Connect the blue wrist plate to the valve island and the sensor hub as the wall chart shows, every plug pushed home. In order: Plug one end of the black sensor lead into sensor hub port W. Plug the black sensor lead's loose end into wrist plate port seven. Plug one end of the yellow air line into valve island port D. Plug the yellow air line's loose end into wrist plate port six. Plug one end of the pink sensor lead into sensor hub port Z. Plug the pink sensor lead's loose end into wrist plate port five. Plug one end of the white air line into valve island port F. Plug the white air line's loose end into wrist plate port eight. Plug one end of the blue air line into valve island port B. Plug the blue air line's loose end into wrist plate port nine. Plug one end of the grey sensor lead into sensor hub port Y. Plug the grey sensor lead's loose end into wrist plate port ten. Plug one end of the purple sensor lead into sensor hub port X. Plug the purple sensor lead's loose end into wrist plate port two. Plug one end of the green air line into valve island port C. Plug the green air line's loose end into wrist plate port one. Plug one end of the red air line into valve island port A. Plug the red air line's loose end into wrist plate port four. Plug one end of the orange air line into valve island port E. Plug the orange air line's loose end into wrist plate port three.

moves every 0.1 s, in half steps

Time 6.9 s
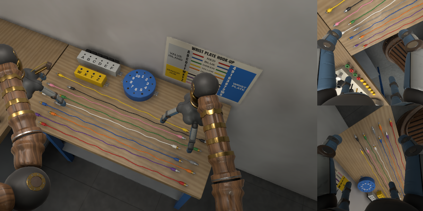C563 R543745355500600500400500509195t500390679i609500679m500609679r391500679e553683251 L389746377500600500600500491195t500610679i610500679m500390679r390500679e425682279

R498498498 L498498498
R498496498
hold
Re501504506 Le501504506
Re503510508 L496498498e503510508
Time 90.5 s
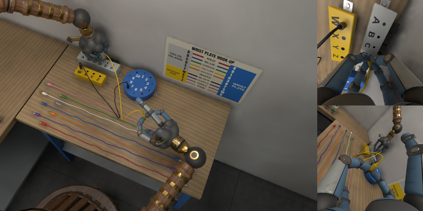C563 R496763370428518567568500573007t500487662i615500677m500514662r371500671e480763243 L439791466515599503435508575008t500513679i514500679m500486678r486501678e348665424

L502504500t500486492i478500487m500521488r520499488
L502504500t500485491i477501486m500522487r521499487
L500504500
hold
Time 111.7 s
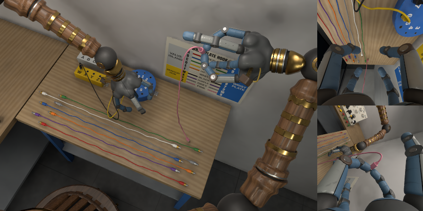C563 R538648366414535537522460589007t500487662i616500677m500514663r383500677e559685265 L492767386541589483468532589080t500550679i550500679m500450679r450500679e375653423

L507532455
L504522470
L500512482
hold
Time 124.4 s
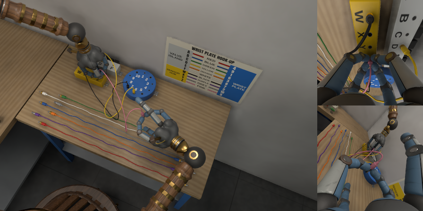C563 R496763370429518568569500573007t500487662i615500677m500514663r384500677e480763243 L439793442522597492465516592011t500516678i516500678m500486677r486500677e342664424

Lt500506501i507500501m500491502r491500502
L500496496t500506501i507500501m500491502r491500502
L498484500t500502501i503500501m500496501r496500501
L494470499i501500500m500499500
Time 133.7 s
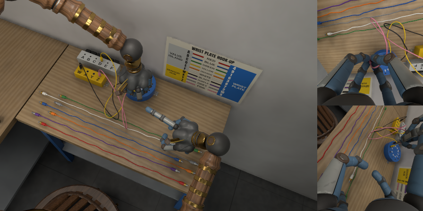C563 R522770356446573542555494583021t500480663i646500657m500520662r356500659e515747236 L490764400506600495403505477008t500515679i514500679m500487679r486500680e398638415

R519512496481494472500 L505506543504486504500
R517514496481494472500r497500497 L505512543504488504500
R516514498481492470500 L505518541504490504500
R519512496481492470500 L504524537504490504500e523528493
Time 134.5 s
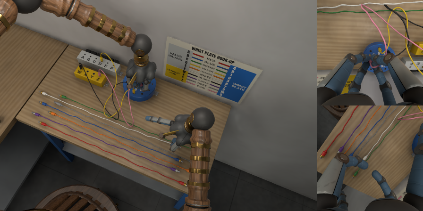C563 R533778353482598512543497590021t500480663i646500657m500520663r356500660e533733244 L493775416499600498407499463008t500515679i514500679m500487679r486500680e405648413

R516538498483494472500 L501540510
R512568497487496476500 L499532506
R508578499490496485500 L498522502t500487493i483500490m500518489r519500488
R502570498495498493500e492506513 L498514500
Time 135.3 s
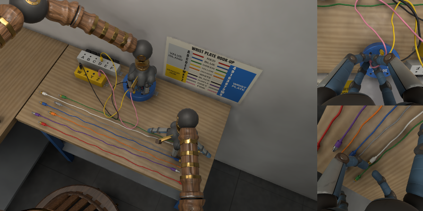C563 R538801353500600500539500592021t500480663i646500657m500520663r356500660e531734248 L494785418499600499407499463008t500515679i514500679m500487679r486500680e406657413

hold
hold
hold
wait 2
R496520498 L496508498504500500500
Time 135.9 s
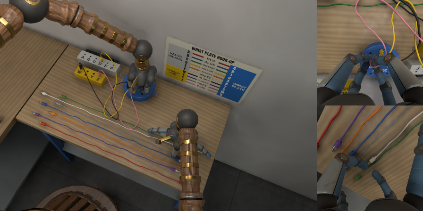C563 R538801353500600501539499592021t500480663i646500657m500520663r356500660e531734248 L494785418499600499407499463008t500515679i514500679m500487679r486500680e406657413

R494542497 L495516495508500501500e509522495
R494542499 L496516496506500501500e506532497
R498530500 L498512500e500532498
R498518500 L498510502
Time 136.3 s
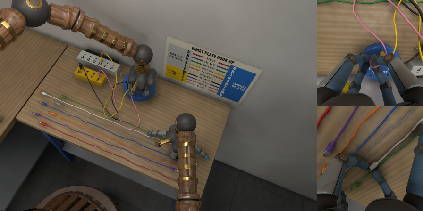C563 R538810353500600500539500592021t500480663i646500657m500520662r356500660e529736248 L494789417499600502407500463008t500515679i514500679m500487679r486500680e406661413

R498510498 L498508502
R496504498 L496506500
L496506498t500487492i482500489m500519488r520500488
Rm500501502 Lt500485492i480500488m500521487r522500487
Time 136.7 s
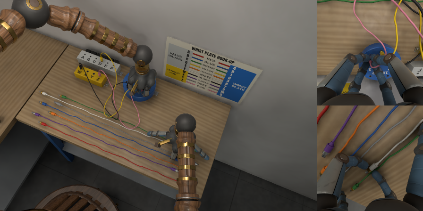C563 R538810353500600501539499592021t500480663i646500657m500520661r356500660e529736248 L494789418499600502407500463008t500514679i514500679m500487679r486500680e406662413

R496502498498500500500 Lt500484490i478500486m500523485r524500484
Rm499501503
hold
Lt500484491
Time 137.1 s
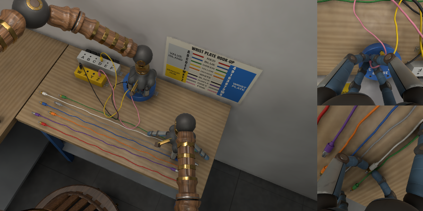C563 R537810353500600500539499592021t500480663i646500657m500520662r356500660e529736248 L494790418499600502407500463007t500514679i514499679m500487679r487500679e406663413

Rt500503500m500502502r498500498 L496504498
Rt500505500m500502501 L496510498
Rt500505500 L496514500
Rt500505500r497500497 L498516500
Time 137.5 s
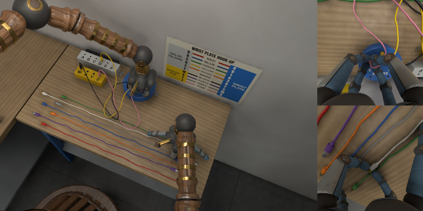C563 R537810353500600500539499592017t500485663i646500657m500521661r358500661e529736248 L494790418499600502407500463007t500514679i514499678m500487679r486501679e406663412

Rt500505500 L496520498
Rt500505500 L496520498
Rt500505500m500502502 L496516500
Rt500505500 L496510500
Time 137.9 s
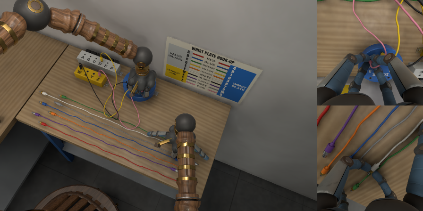C563 R537810352500600500539499592011t500491663i646500657m500522661r358500661e529736248 L494792418499600502407500463007t500514679i514500678m500488679r487501679e406665412

Rt500501499 L496504500
Rt500503496i497500502m500495498r497500498
Rt500506494i493500506m500490495r501500501
Rt500509493i492500506m500486492r506500505
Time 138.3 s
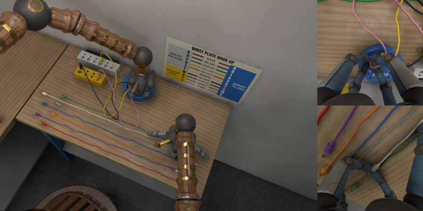C563 R538811353500600500539500592008t500493661i643500660m500520660r357500660e529736248 L494792418499600502407500463007t500515679i514500678m500488679r487501679e406665412

Ri492500506r508500506
Ri492500506m500488493r509500507
Ri492500506r508500505
Rr508500506
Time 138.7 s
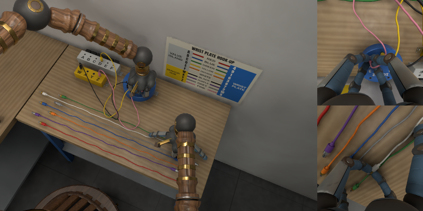C563 R537810352500600500539500592006t500494661i638500664m500520661r364500666e529736248 L494792418499600502407500463007t500515679i514500678m500488679r487501679e406665412

Ri492500506r508500506
hold
hold
R498496500
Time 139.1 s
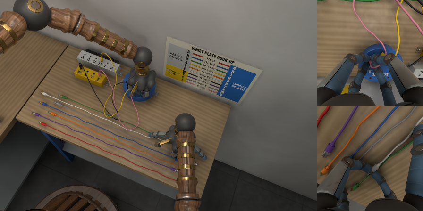C563 R537810352501600500539500592006t500494661i637500665m500520661r365500667e529736248 L494792418499600502407500463007t500515679i514500678m500488679r487501679e406665412

R498488500
R498476500i492500505
R498464498i492500505m500488492r502500501
R498460500i492500505
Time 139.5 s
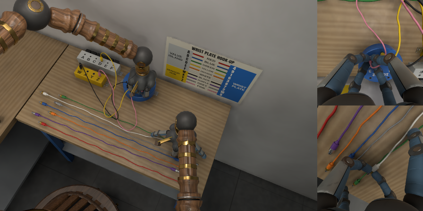C563 R537805352500600500539500592006t500494661i629500671m500520661r372500671e530735248 L494792418499600502407500463007t500515679i514500678m500488679r487501679e406665412

R498466500i492500505
R496480500i493500504r503500502
hold
hold
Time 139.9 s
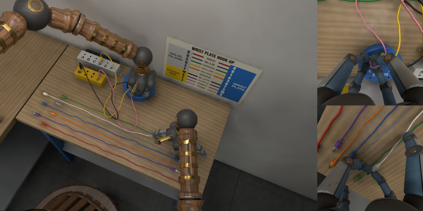C563 R537801352500600500539500592006t500494661i620500676m500520661r374500673e531735248 L494792418499600502407500463007t500515679i514500678m500488679r487501679e406665412

hold
hold
R498498500
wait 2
R498496500i499500500r499500499 Lr524499485
R498488500 L498502500t500486492i482500489m500519488r521499487
R498476500i499500500r500500499e513490506 L498498500t500495496i493500495m500507495r508499494
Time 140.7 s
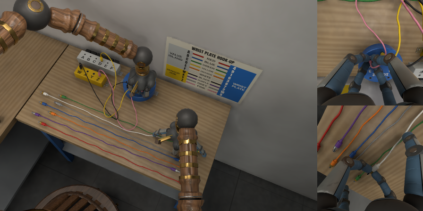C563 R537800352500600500539500592006t500494661i618500676m500520661r374500673e531734248 L494792418499600502407500463007t500515679i514500678m500488679r486501679e406665412

R498458500502500502500i497500501r503500501e517484506 Lt500504499i504500499m500495499r496499498
R498438500502500504500r505500502 Lt500507500i508500501m500491501r492499500
R496418498503500508500r506500503 Lt500507500i508501501m500490501r492499500
R496404498506500515500r506500503e526472503 L496496498t500505501m500494501r494500501
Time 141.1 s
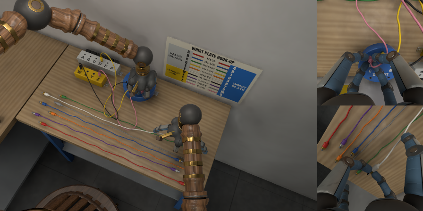C563 R537787353497600502539500592006t500494661i616500677m500520661r379500675e534731248 L494792418499600502407500463022t500521678i520500679m500480679r480500678e406665412

R498396498508500519500r505500502e549446496 L496484498t500501500i502500500m500498500r498500500
R496396498509500523500e562424489 L496470498
R496396498511500529500e550434488 L496454498500502500500t500499500i499500500
R498396496512500532500e542440485 L496444496500506498500t500503500i503500500m500497500r497500500
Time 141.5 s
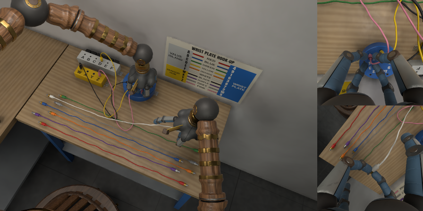C563 R536764352480598509539499592006t500494661i616500677m500520661r384500677e545718244 L494786417499600503407500463025t500522679i522500679m500478679r478500678e405660413

R496396498513500530500e533452490 L495434493503516494500t500510500i509500500m500491500r491500500e483456510
R494394497513500530500e518470498 L491430489503528492500t500504500i503500500m500497500r497500500e475450511
R494396497513498530500e514476500 L489432489503532490500t500506500i506500500m500494500r494500500e468456512
R496398498515496528500e525456493 L487436488503534490500t500508500i509500500m500491500r491500500e466462512
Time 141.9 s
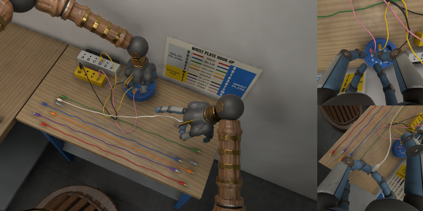C563 R535741352460590518539499592006t500494661i616500677m500520661r384500677e550710241 L493771415506600505402506481037t500529679i528500679m500472679r472500678e398648416

R496398498517494524500e525454491 L490442485501534490500t500513500i515500500m500486500r486500500e466468512
R496394498518492522500e514472500 L492450481501532490500t500515500i517500500m500483500r483500500
R494396499520492520500e509482509 L488462478503532490500t500513500i514500500m500486500r486500500
R494398499520490518500e509484511 L489470477503532490500
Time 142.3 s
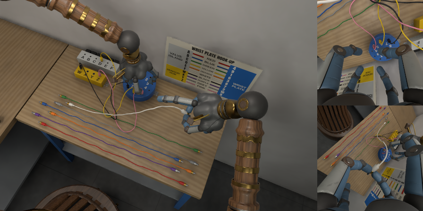C563 R534717352445579527534492594006t500494661i616500677m500520661r384500677e554703239 L492760412515599505401514507072t500547679i546500678m500455679r455500678e390639419

R496398500520490518500e508484515 L487478472503534490500t500503500
R496396500520490520500e508484517 L487488470503534490500
R494396499520490518500e508482519 L486498464501532490500
R494398499520490518500e508482521 L486502464501532490500
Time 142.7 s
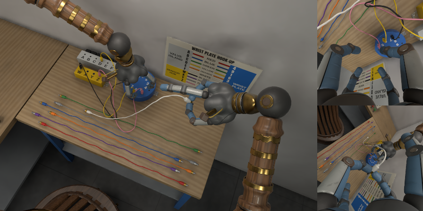C563 R533694352433567533529482594006t500494661i616500677m500520661r384500677e556699241 L490757405523597503408521533079t500550679i549500679m500451679r451500678e384637420

R494398499522490519500e507482523 L486504462503532488500
R494398499522490519500e507482527 L486504462503532488500
R494398499520490518500e507480529 L486504462503532490500
R492400501520490518500e506480531 L486506462503532490500
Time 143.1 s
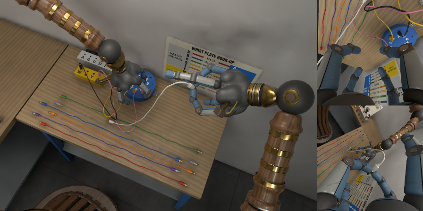C563 R533674351424554536525472593006t500494661i616500677m500520661r384500677e558694245 L488758397530595499419526553079t500550679i549500679m500451679r451500678e379638421

R494410501518492518500e507482529 L486506462501534490500
R494422499516492514500 L486504462501534490500
R494438499513494512500 L486504462503532488500
R496450502509496511500 L486504462503532488500
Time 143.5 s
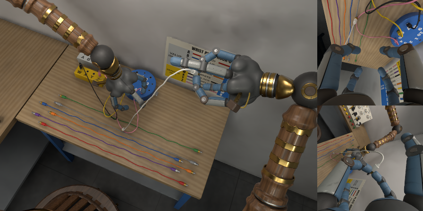C563 R532654351416539537522463590006t500494661i616500677m500520661r384500677e559691249 L486759388537593492440530574079t500550679i549500679m500451679r451500678e375640423

R496462502507496509500 L487508458503534490500
R494476499505498505500 L490516448503532490500e502518502
R496488500504500502500 L498530435501528490500e518530500
L501542424501524492500
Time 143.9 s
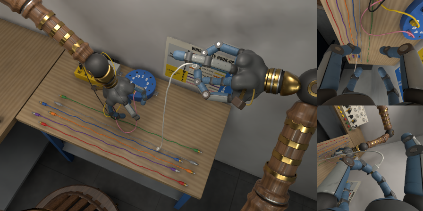C563 R531648351414534537522460589006t500494661i616500677m500520661r384500677e559690251 L485763376541590484463532587079t500550679i549500679m500451679r451500678e375645423

L504542430500514496500
R496498500 L504536448500506498500
L502526464
L501516476
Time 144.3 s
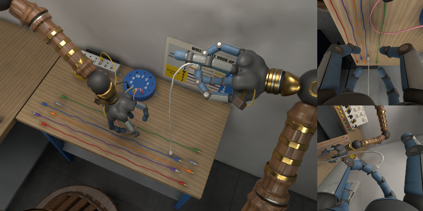C563 R532648351414534537523460589006t500494661i616500677m500520661r384500677e559690251 L487772364542589482470532590079t500550679i549500679m500451679r451500678e380655422

L499506488
hold
hold
hold
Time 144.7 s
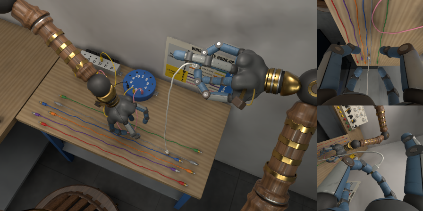C563 R531648352414534537523460589006t500494661i616500677m500520661r384500677e559690251 L487773362542589482470532590079t500550679i549500679m500451679r451500678e381657422

hold
hold
R494498499
hold
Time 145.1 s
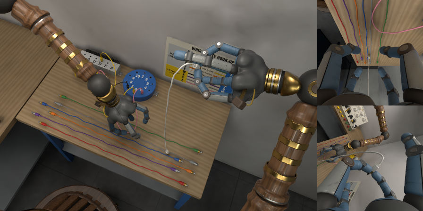C563 R531648352414534537523460589006t500494661i616500677m500520661r384500677e559690251 L487773362542589482470532590079t500550679i549500679m500451679r451500678e381657422

hold
hold
hold
L498502498r499500500
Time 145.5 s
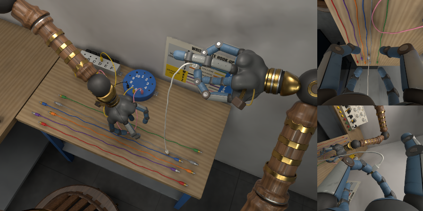C563 R531648352414534537523460589006t500494661i616500677m500520661r384500677e559690251 L487773362542589482470532590079t500550679i549500679m500451679r451500678e381657422

L511514489502500500500t500494500i495500500m500506500r505500500
L528528481t500488500i489500500m500511500r511500500
L543542473502500500500t500488500i489500500m500511500
L552552470t500488500i489500500m500512500r511500500e565548475
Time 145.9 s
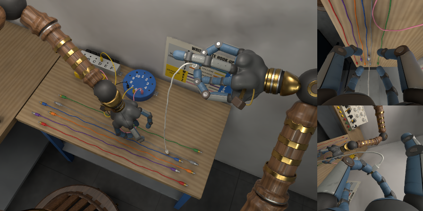C563 R531648352414534537523460589006t500494661i616500677m500520661r384500677e559690251 L493779359541589483470531590060t500539679i541500679m500460679r459500678e388663420

L554556466504500498500t500495500i495500500m500505500r509500500e570550470
L554554466t500496500i495500500m500505500r504500500e564552467
L556548466504500500500t500499500i499500500m500501500
L560544467t500495498i494500498m500506498r504500498
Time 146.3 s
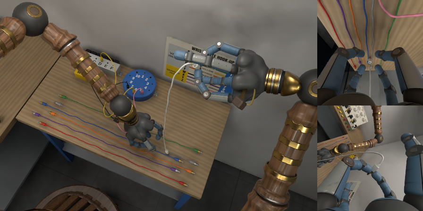C563 R531648352414534537523460589006t500494661i616500677m500520661r384500677e559690251 L507791352541590484470529591046t500532679i534500679m500466679r466500678e403674412

L568534466502500498500t500499500i498500500m500502500r501500500
L570524468t500498499i497500499m500503499r503500499
L551520476t500494498i491500497m500509497r509500497e553516462
L530516485t500497501i497500501m500503501r502500501e533514474
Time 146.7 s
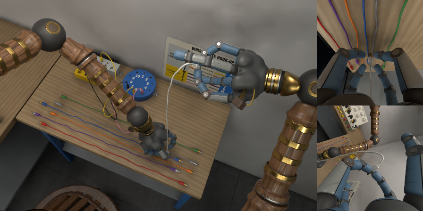C563 R531648351414534537523460589006t500494661i616500677m500520661r384500677e559690252 L520798345541590485471529591040t500530678i531500678m500470678r469500677e417680403

L513512493t500498502i499500502m500502502r502500502
L502510498t500498501i499500502m500501502
Lt500497500i496500500m500503500r504500500
Lt500498499i497500499m500503499r502500499
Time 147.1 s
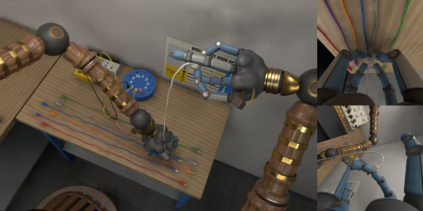C563 R531648352414534537523460589006t500494661i616500677m500520661r384500677e559690252 L523801344541590485471529591031t500525679i526500679m500474679r473500679e418682401

L498498498t500493497i490500495m500511495r510500495
Lt500499500i498500500m500502500r501500500
Lt500498502i498500502m500502502r501500502
Lt500499502m500500503r499500503
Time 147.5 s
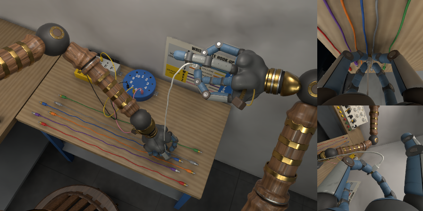C563 R531648351414534537523460589006t500494661i616500677m500520661r384500677e559690251 L524801344541590485471529591023t500522678i522500678m500479678r477500678e418683401

Lt500496501i496500501m500504501r503500501
Lt500494500i494500500m500506500r505500500
Lt500494500i494500500m500506500r505500500
Lt500494499i494500499m500507499r505500499
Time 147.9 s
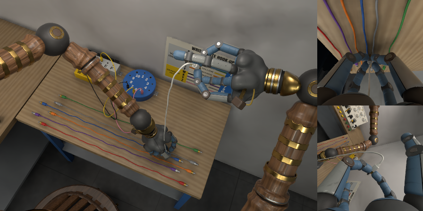C563 R531648352414534537523460589006t500494661i616500677m500520661r384500677e559690252 L523801344541590485471529591012t500516679i517500680m500484680r480500679e418683401

Lt500498499i494500499m500502499r506500500
Lt500499499i499500499r505500500
Lr505500500
Lt500495498i493500496m501509496r505500497
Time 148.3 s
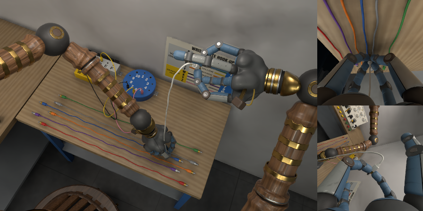C563 R531648352414534537523460589006t500494661i616500677m500520661r384500677e559690252 L524801344541590485471529591011t500515679i516500679m500484680r485500680e418683401

Lt500490495i484500492m500517492r512500492
Lt500488493i481500490m500519490r514500490
hold
Li483499491
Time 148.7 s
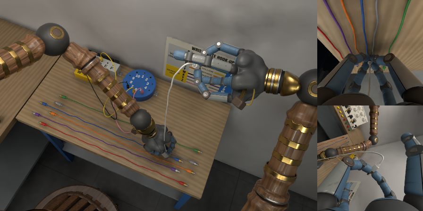C563 R531648352414534537523460589006t500494661i616500677m500520661r384500677e559690252 L524801344541590485471529591008t500514679i514500679m499486680r486500678e418683401

Lt500489494i484499491
hold
hold
hold
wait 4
